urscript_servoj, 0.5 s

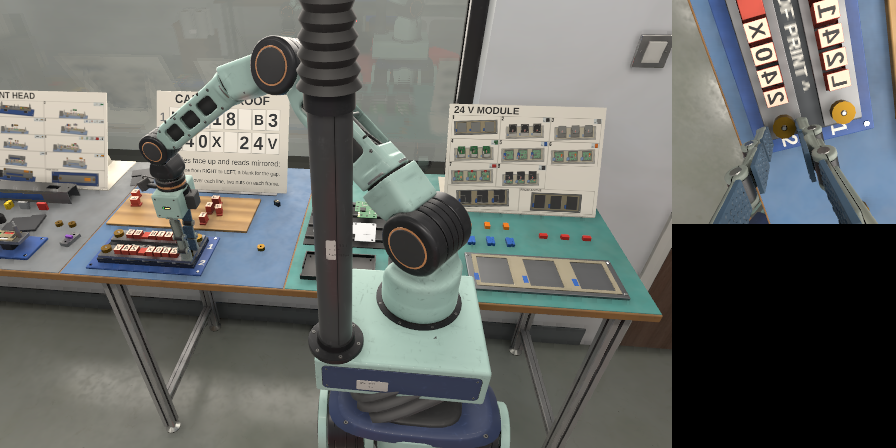R joints -53 50 22 81 -22 52 -9, 261 540 46, 1 1 -100, 100 1 1, 29. Torso joints 338. Base. Camera -559 70 746, 80 10 -59, 11 -99 -2
servoj([-0.9309, 0.8724, 0.3799, 1.4137, -0.3764, 0.9161, -0.1639])
rq_move(201)
set_torso([0.338])
set_base([0.000, 0.000, 0.0000])

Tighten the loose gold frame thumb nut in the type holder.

servoj([-0.9096, 0.9142, 0.4213, 1.3474, -0.4123, 0.9567, -0.3429])
rq_move(202)
set_base([0.000, 0.000, 0.0007])
